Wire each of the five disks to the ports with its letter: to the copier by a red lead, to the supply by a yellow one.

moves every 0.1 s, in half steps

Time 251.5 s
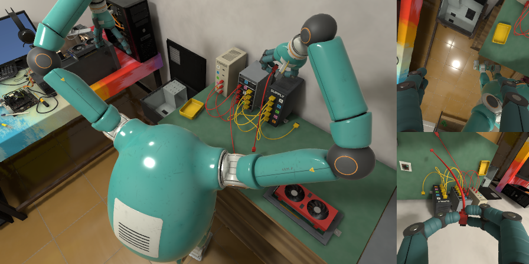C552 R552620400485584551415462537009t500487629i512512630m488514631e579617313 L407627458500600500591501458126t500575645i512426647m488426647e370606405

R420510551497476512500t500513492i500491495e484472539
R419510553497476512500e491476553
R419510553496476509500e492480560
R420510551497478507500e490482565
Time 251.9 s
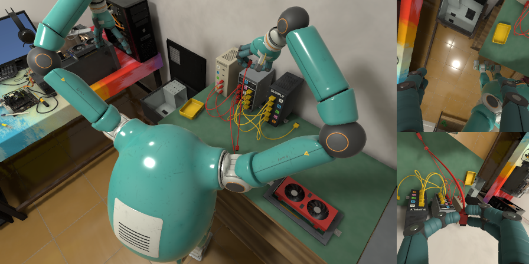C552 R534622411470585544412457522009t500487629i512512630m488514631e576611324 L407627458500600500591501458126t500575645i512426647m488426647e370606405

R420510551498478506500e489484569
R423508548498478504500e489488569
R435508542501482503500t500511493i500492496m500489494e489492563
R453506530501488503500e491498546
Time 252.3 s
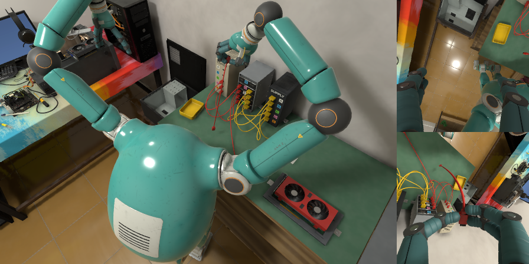C552 R518624421462584538411456510009t500487629i512512630m488514631e573608339 L407627458500600500591501458126t500575645i512426647m488426647e370606405

R478502512t500509495i500494497m500491496e497500523
R495500502
hold
hold
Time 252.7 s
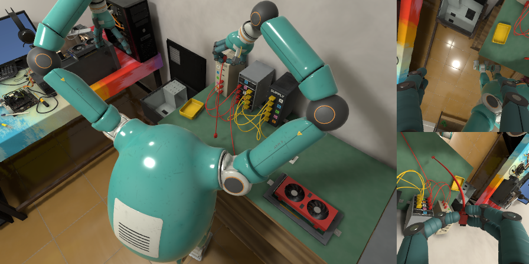C552 R516624422461584538411455509009t500487629i512512630m488514631e572608342 L407627458500600500591501458126t500575645i512426647m488426647e370606405

hold
hold
hold
hold
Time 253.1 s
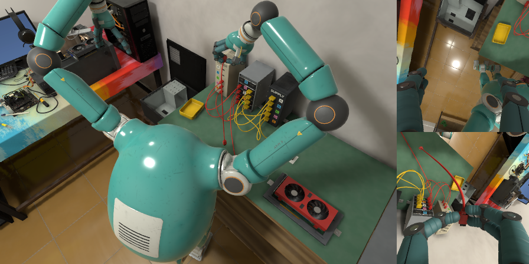C552 R516624422461584538411455509009t500487629i512512630m488514631e572608342 L407627458500600500591500458126t500575645i512426647m488426647e370606405

R516514494501500498500e517514496
R536532487502500496500e535530489
R557548478499502493500e542536477
R568558472496504488500
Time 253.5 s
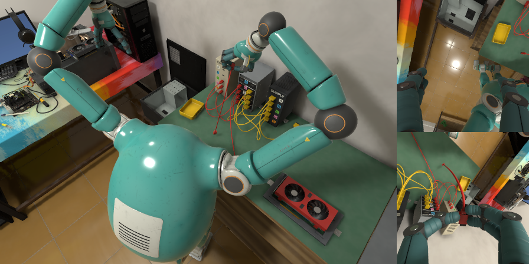C552 R525632418465585539409459510009t500487629i512512630m488514631e579614339 L407626458500600500591500458126t500575645i512426647m488426647e370606405

R571564471491508479500
R571566471486510472500
R572566474482510471500t500510494i500493496m500490495
R574566474479508472500t500512493i500492496m500489494
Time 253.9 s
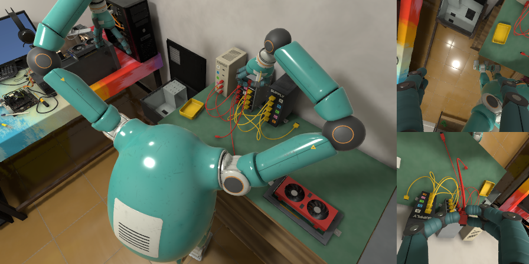C552 R542647412485594531404479519009t500487629i512512630m488514631e584619333 L407627458500600500591500458126t500575645i512426647m488426647e370606405

R574566473478508476500t500513492i500491495m500488494
R573566472477506477500
R573566472477504482500t500511493i500492496m500489494
R574566473482504486500t500512493m500488494
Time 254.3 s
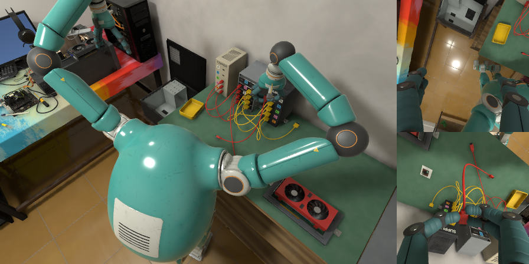C552 R559662405501599515403497525009t500487629i512512630m488514631e587623332 L407627458500600500591500458126t500575645i512426647m488426647e370606405

R576566473490502494500t500509495i500494497m500491496
R575566471
R576566469
R575568471
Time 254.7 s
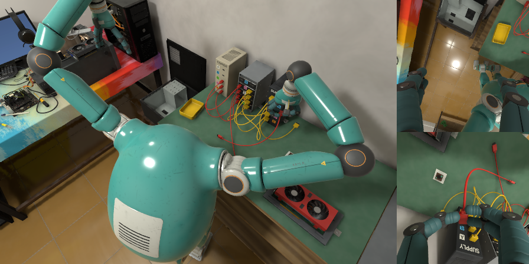C552 R576677399502599512403499525009t500487629i512512630m488514631e594636324 L407627458500600500591500458126t500575645i512426647m488426647e370606405

R575568471
R573566472
R565560475t500510494m500490495
R554556479t500511493i500492496m500489494
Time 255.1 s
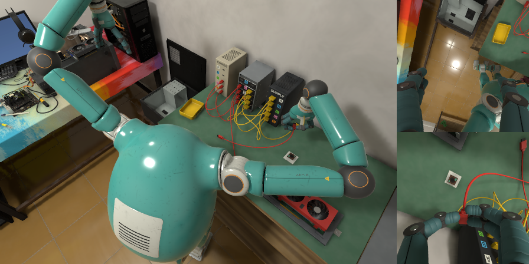C552 R591691393502599512403499525009t500487629i512512630m488514631e598650315 L407627458500600500591500458126t500575645i512426647m488426647e370606405

R533546488t500509495i500494497m500491496
R510534496
R500518500499500497500
hold
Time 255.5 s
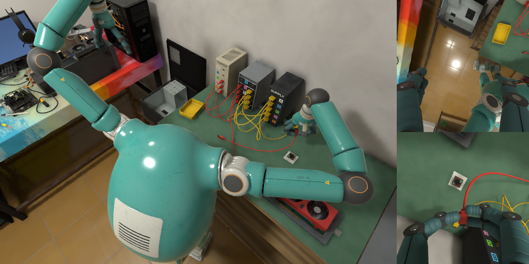C552 R593698392503599512403500525009t500487630i512512630m488514631e598654312 L407627458500600500591500458126t500575645i512426647m488426647e370606405

R500500500
hold
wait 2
Re504514502
Re507524505
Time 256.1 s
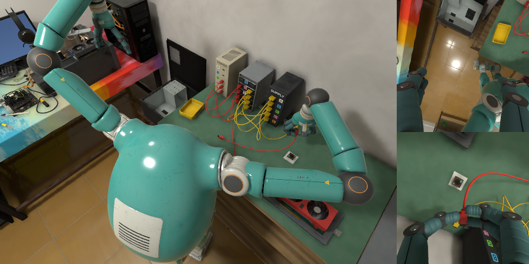C552 R593698392503599512403500525009t500487630i512512630m488514631e599656312 L407627458500600500591500458126t500575645i512426647m488426647e370606405

Re507524505
Re507524505
Re507528509
Re507530509
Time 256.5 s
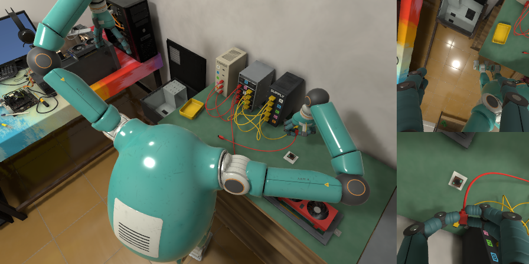C552 R593698392503599512403500525009t500487630i512512630m488514631e600661314 L407627458500600500591500458126t500575645i512426647m488426647e370606405

Re508538512
Re508540516
Re506542516
Re506542518
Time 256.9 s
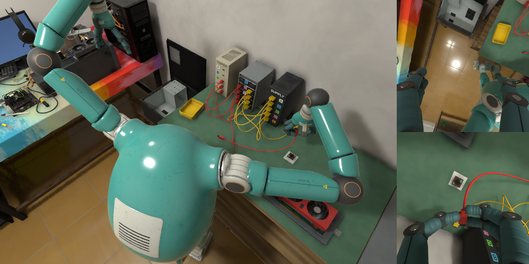C552 R593698392503599512403500525009t500487630i512512630m488514631e601669317 L407627458500600500591500458126t500575645i512426647m488426647e370606405

R495486502e506530522
R489466506
R477458514
R462464523
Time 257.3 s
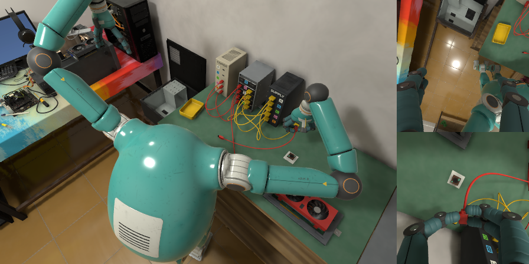C552 R591692393503599511403500525009t500487630i512512630m488514631e602668321 L407627458500600500591501458126t500575645i512426647m488426647e370605405

R453468530500498500500
R453472528t500510494i500493496m500490495e492426514
R460478522t500512493i500492496m500489494
R465482522t500509495i500494497m500491496
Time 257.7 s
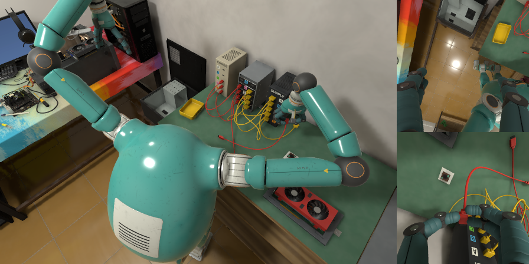C552 R581686399504599511403501525009t500487629i512512630m488514631e601654326 L407627458500600500591500458126t500575645i512426647m488426647e370606405

R467484523
R467484521502498501500
R462482523
R442474534499498502500
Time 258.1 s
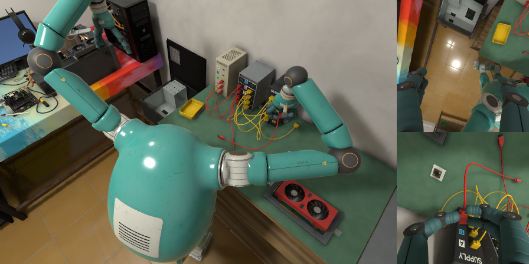C552 R573682404503599512403500524009t500487630i512512630m488514631e603659339 L407627458500600500591501458126t500575645i512426647m488426647e370606405

R422466547499498502500e490492611 Le500498500
R412462554500498500500e479466606 Le500498500
R411460552e471456601 Le498500499
R411460552502496501500e464454591
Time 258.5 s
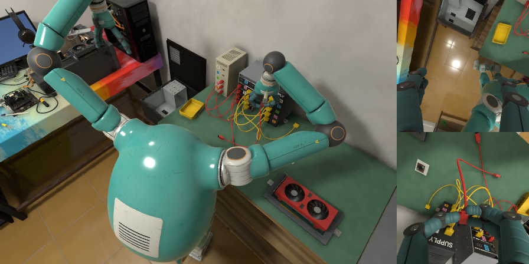C552 R555674415503599511403501523009t500487630i512512630m488514631e599654363 L407627458500600500591501458126t500575645i512426647m488426647e370605405

R413460552e455458592
R413462552e448460589
R413462552501498503500e443448574
R413462552503496503500e443434552
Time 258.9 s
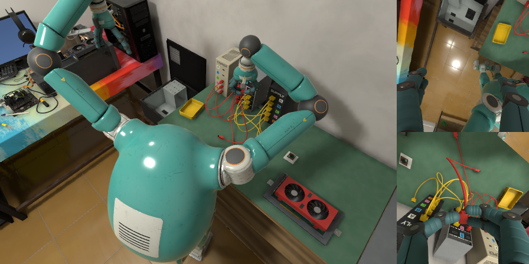C552 R536666427502599512402500521009t500487630i512512630m488514631e588644382 L407627458500600500591501458126t500575645i512426647m488426647e370606405

R414462551504496506500t500510494m500490495e444428535
R416462551506496511500t500511493i500492496m500489494e447432523
R416462551511496515500t500512492i500491495m500488494e449440518
R416462550513494516500t500513492e451460525
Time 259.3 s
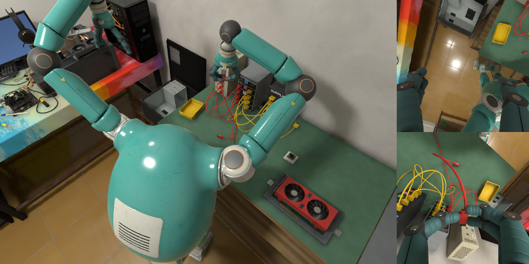C552 R516657438495599516402492518009t500487629i512512630m488514631e575629389 L407627458500600500591501458126t500575645i512426647m488426647e370606405

R419464548510494517500e451480534
R429470544509496515500e456490533
R445480538506498511500t500512493i500492496e463494526
R473502532500506500500t500510494i500493496m500489495
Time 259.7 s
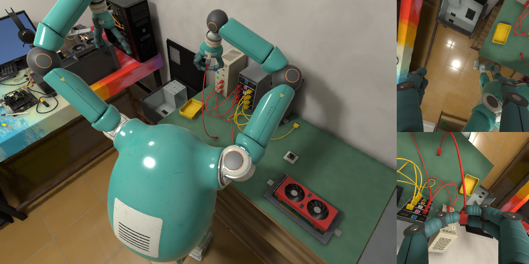C552 R500651448485596521403481514009t500487630i512512630m488514631e565625396 L407627458500600500591501458126t500575645i512426647m488426647e370605405

R500528530494514489500t500509495i500494497m500491496
R513544536488518482500
R515552541486522481500
R516556546492524484500
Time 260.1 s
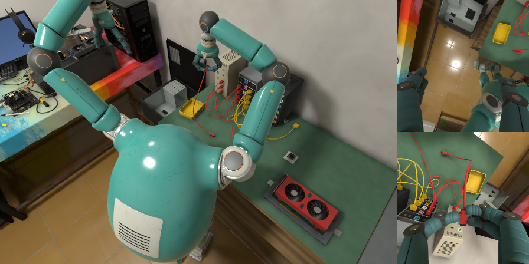C552 R502659456498599515404494528009t500487630i512512630m488514631e557626402 L407627458500600500591501458126t500575645i512426647m488426647e370606405

R517560548496524488500
R521568552499526493500
R523572555501528498500e489530521
R524574558503528499500e486530522
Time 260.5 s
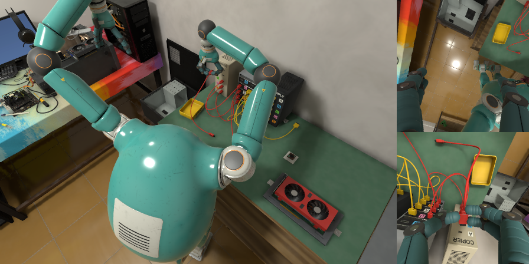C552 R507674467507599512412501547009t500487630i512512630m488514631e552632407 L407627458500600500591501458126t500575645i512426647m488426647e370606405

R522574557503526499500t500510494m500490495
R521578554503524499500t500511493i500492496
R523576549503520499500t500512492m500488494
R524566541501512498500t500511493m500489494
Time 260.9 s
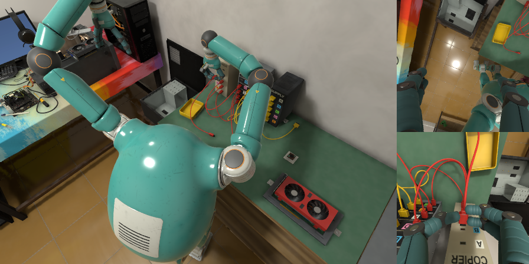C552 R512691479510599512422501562009t500487630i512512630m488514631e549642412 L407627458500600500591500458126t500575645i512426647m488426647e370605405

R524550532500506500500t500509494i500493496m500490495
R522528524t500509495i500494497m500491496
R520512519
R511502511
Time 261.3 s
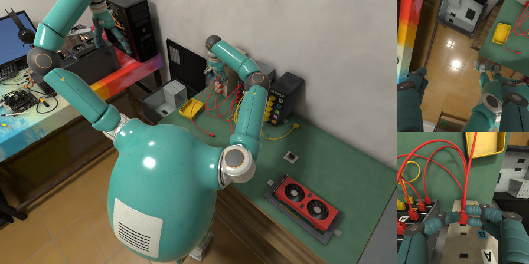C552 R517699485511599511423501564009t500487630i512512630m488514631e548647414 L407627458500600500591500458126t500575645i512426647m488426647e370605405

hold
hold
R500500500
hold
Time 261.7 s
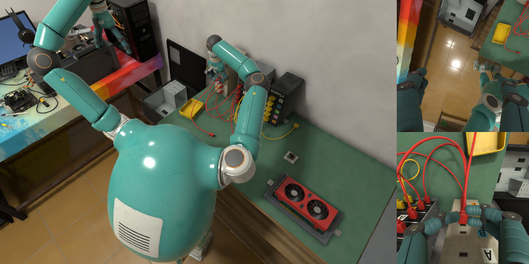C552 R517699485511599511423501564009t500487630i512512630m488514631e548647414 L407627458500600500591500458126t500575645i512426647m488426647e370605405

hold
hold
hold
hold
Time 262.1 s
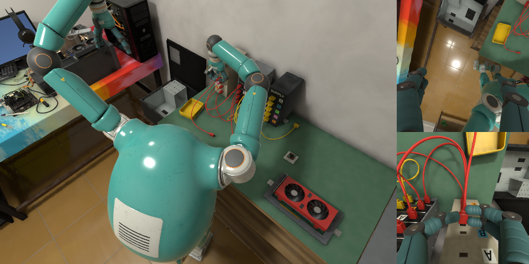C552 R517699485511599511423501564009t500487630i512512630m488514631e548647414 L407627458500600500591500458126t500575645i512426647m488426647e370605405

hold
hold
hold
R495498496501500498500
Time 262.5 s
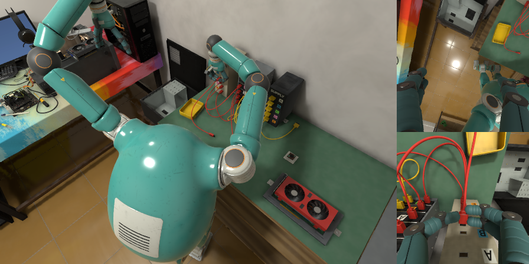C552 R517699485511599511423501564009t500487630i512512630m488514631e548647414 L407627458500600500591500458126t500575645i512426647m488426647e370605405

R492498494500500496500
R499498502500500494500
R510500513500500496500
R515500515499500497500
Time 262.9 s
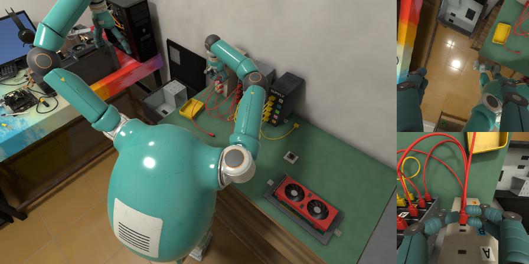C552 R518698486514598511423504564009t500487630i512512630m488514631e546646415 L407627458500600500591500458126t500575645i512426647m488426647e370605405

R512500514
R511500511
R510500508
R508500508
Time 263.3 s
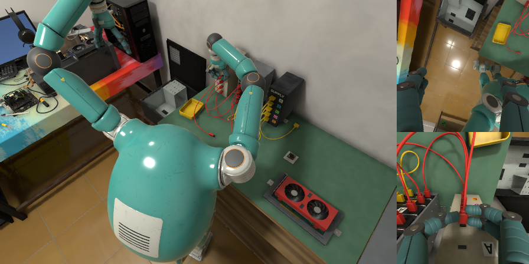C552 R520698489514598511423504564009t500487630i512512630m488514631e544647415 L407627458500600500591500458126t500575645i512426647m488426647e370605405

R506500507
R506500507
R508500508
Rt500511493i500492496m500489494
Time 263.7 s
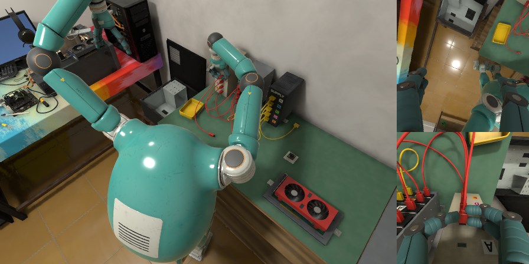C552 R520698489514598511423504564009t500487630i512512630m488513631e543647416 L407626458500600501591500458126t500575645i512426647m488426647e370605405

R507500505t500512492
Rt500513492i500491495m500488494
hold
hold
